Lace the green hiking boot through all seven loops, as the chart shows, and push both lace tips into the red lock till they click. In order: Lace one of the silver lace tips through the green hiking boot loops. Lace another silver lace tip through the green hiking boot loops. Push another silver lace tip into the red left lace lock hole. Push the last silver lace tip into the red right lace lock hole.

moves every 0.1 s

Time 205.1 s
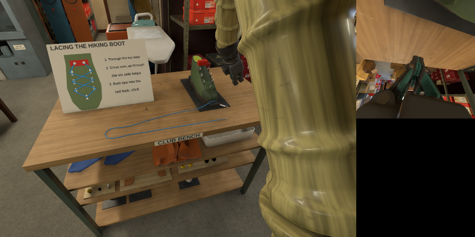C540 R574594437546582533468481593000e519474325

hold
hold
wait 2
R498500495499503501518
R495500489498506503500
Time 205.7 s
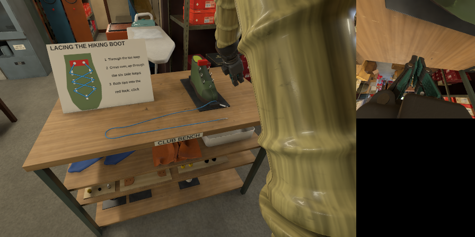C540 R574594435546583531471481594012e519474325

R491500481496510505500
R489500475495514507500
R487500473495516509500
R487501472495517509500
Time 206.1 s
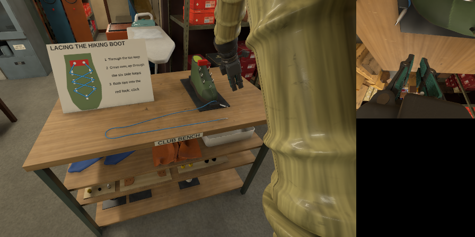C540 R570594426542589518489485598018e521471321

R487501470495517509500
R487501471496517510500
R488503473497517510500
R489506477497517510500
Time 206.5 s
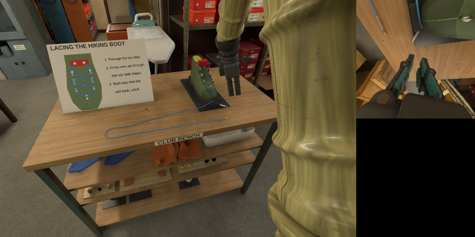C540 R564595413531595503519491598018e524468318

R490510486498516511500
R492515493498516511500
R494518498499517510500
R495518500500516510500e515506513
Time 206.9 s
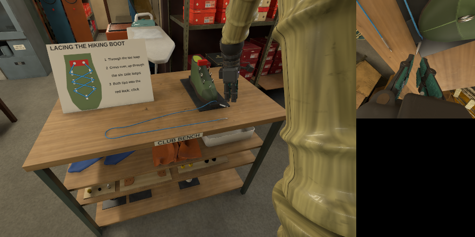C540 R560602410516599496544497590018e531469320

R496513500500512508500e513504510
R497509500500508505500
R498505500501504503500
hold
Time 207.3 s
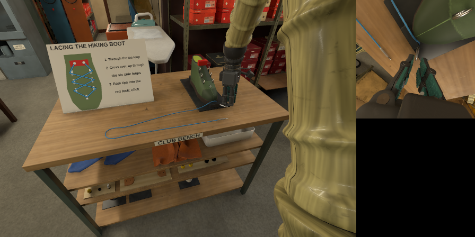C540 R559606410508600495553500585018e535470323

R500499499500500500500
hold
R500500500500500500497
R500503500500496500497
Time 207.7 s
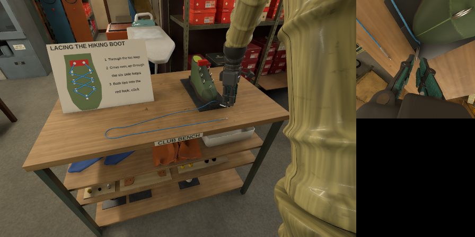C540 R560606410509599495553500585016e536470323

R501507499500492500500
R501510499500491500500
R501511499500492500500
R500509500
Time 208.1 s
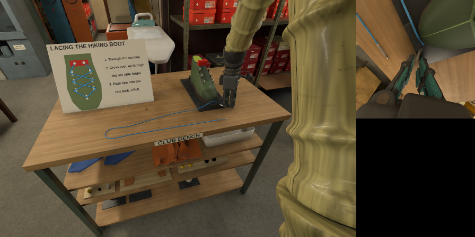C540 R560610410509599496541500591015e539471325

R499506500
hold
hold
R500500500500499500485
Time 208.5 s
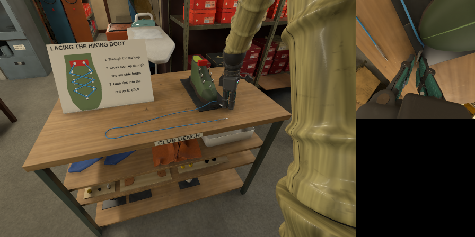C540 R560611410509599496541500591015e539471326

hold
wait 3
R500500500
hold
hold
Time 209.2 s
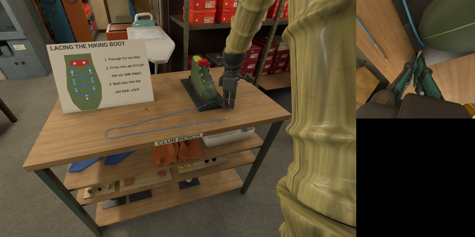C540 R560611410509600496541500591005e539471326

R501497499
R504493498
R509490497500499499500
R515489497499497497500
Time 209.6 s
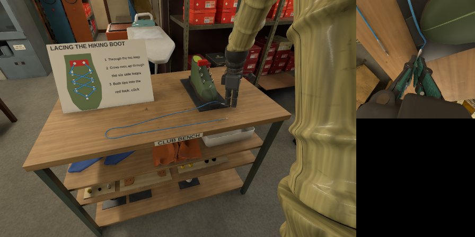C540 R563608409510599496539500592005e540470324

R522492498498493495500
R528496499497490493500
R532501499497489492500
R531505500498489491500
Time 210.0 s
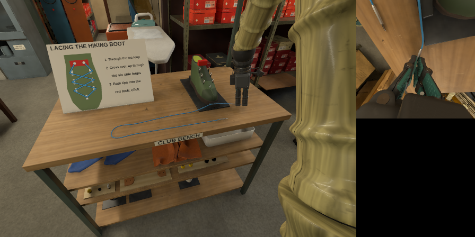C540 R575607409521598494526500597005e541470325

R526508499499491493500e493507508
R519510499499493495500e494507508
R511509499e497505507
R506506499e499503504
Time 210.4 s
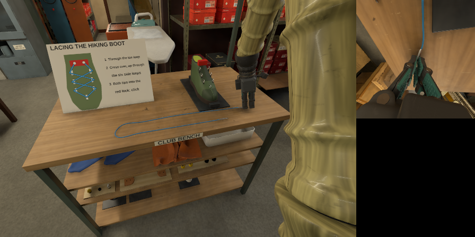C540 R582611408527596495518500598005e540473328

R502503499500500499500e500501502
R500501499500500499512
hold
hold
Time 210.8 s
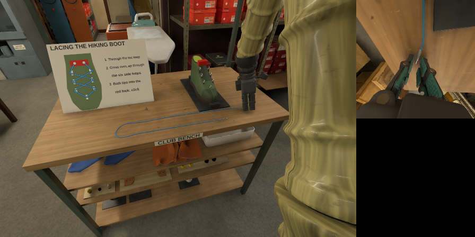C540 R583612408528596495518500598018e540473328

hold
R499499500500500501500
R497497501501500504500
R494495501502500508500
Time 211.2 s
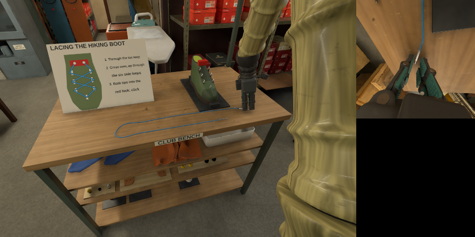C540 R582611408524597496518500598018e542472328

R491494501502500513500
R488495501503500516500
R487498502503500518500
R486499502503500518500
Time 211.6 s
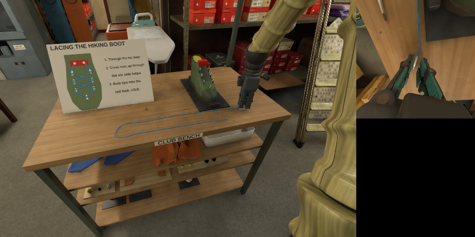C540 R577610409501600500518500598018e563469323

R486500503503500518500
R487500503503500517500
R488500502503500515500
R491500501502500511500
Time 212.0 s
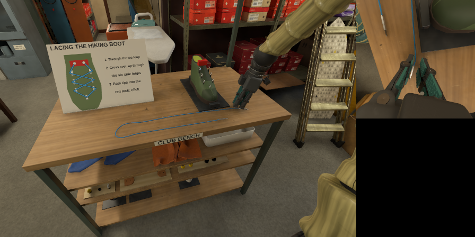C540 R571610410478598504518500598018e585472319

R494499500501500506500
hold
R499499500
hold
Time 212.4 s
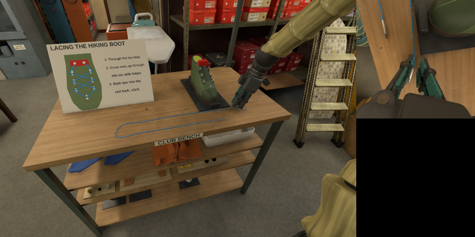C540 R571610411475597504518500598018e590474318

R500501500500500501497
R500503499500500501497
R500505498501500500497
R500506498
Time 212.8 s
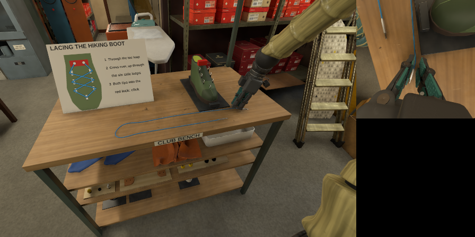C540 R571612410475597505518500598015e591474318

R499505499500500500500
hold
R500501500
R500501500500500500493
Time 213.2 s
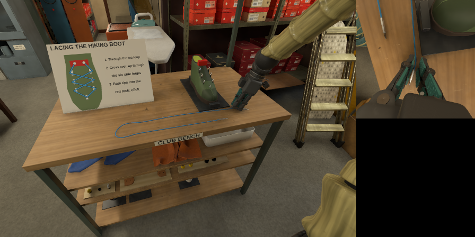C540 R571612410475597505518500598012e592475319

R500501500500500500493
R500500500500500500493
hold
hold
hold
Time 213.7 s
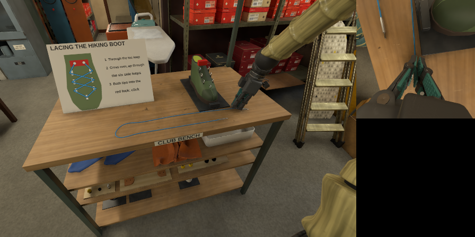C540 R571612410475597505518500598005e592475319

R498494499
R495487498501500500500
R485480494502498500500e491488486
R473477489503496500500e487484482
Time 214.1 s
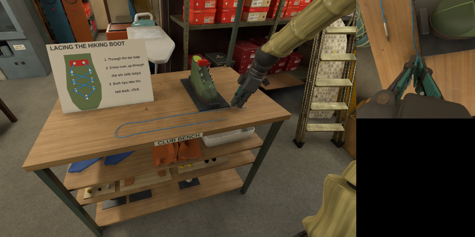C540 R569609409474596506517499598005e590472316

R460478485504494500500e485483479
R452481482505493501500e486484479
R450483481506493501500e486485480
R448484483506493502500e487487482
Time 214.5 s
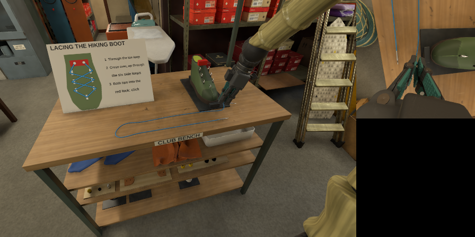C540 R549599402473596511507491599005e583465307

R447486490506493502500
R447488498506492502500
R446491505506492502500
R446493510506493502500
